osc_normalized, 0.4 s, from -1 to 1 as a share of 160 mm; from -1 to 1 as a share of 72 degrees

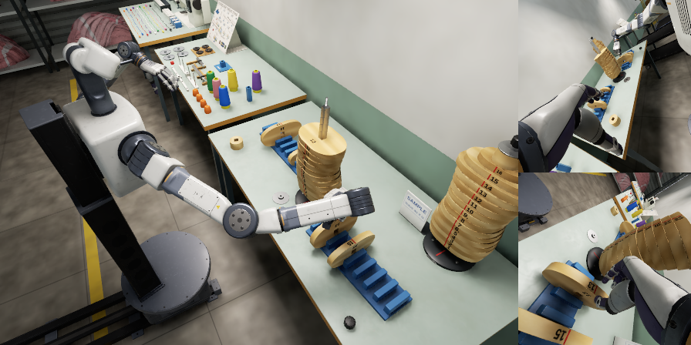R 485 -632 156, 29 -5 -96, 17 99 0, 16, tips 15 25 125, 15 69 125, 6 44 74, -10 40 66, -22 39 59. L 355 251 334, 12 -32 -94, -32 88 -34, 96, tips 15 12 123, 21 -106 124, 4 -106 125, -13 -107 122, -28 -104 102. Base. Camera -110 -998 998, 44 58 -69, 76 -65 -6

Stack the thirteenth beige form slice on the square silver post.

[0.007, 0.001, -0.079, 0.000, 0.000, 0.000, 0.67, 0.000, 0.000, 0.000, 0.000, 0.000, 0.000, 0.000, 0.000, 0.000, 0.000, 0.000, 0.000, 0.000, 0.000, 0.000, 0.000, 0.000, 0.000, 0.000, 0.000, 0.000, -1.00, 0.000, 0.000, 0.000, 0.000, 0.000, 0.000, 0.000, 0.000, 0.000, 0.000, 0.000, 0.000, 0.000, 0.000, 0.000, 0.000, 0.000, 0.000]
